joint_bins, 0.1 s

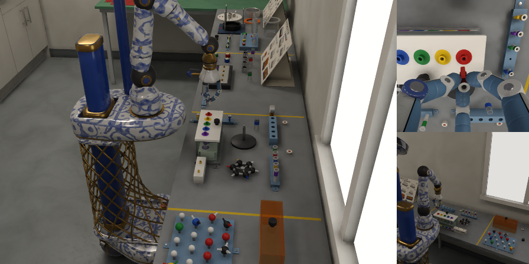R joints -26 0 -17 136 0 45 -51, 343 44 223, -1 0 -100, 49 87 0, 8, tips 0 -11 146, 11 6 146, -11 6 146. Torso joints 582. Base. Camera 520 -1665 1173, -11 83 -55, 99 12 -1

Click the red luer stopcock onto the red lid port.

129 131 127 129 132 126 127 0 128 128 128 128 128 128 128 128 128 128 128 128 128
